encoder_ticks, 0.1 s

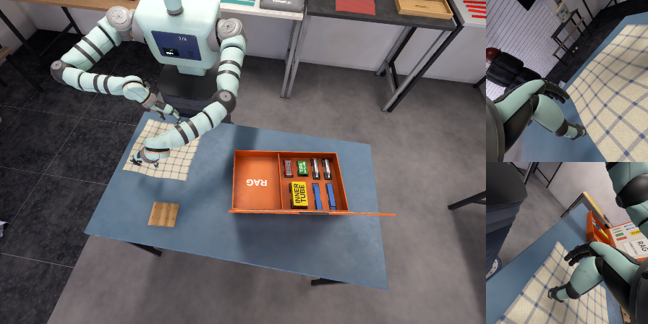R joints 74 50 -70 126 89 -60 21, 355 -1 70, 0 3 -100, 5 100 3, 58, tips 12 4 104, 18 75 105, 3 74 105. L joints 83 24 -59 54 126 -79 -34, 590 -21 71, 0 -3 -100, 5 100 -3, 58, tips 13 -5 105, 17 -75 105, 4 -75 105. Torso joints 213. Base. Camera 967 409 879, -49 -6 -87, -16 99 2
2891,2617,1251,3484,3065,1366,2282,58,12,4,104,18,75,105,3,74,105,2990,2325,1379,2657,3479,1145,1662,58,13,-5,105,17,-75,105,4,-75,105,213,0,0,2048

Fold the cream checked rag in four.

2884,2615,1249,3482,3057,1368,2278,58,13,4,104,18,75,105,3,74,105,2983,2324,1379,2658,3474,1151,1657,58,13,-4,105,17,-75,105,4,-75,105,213,0,0,2048
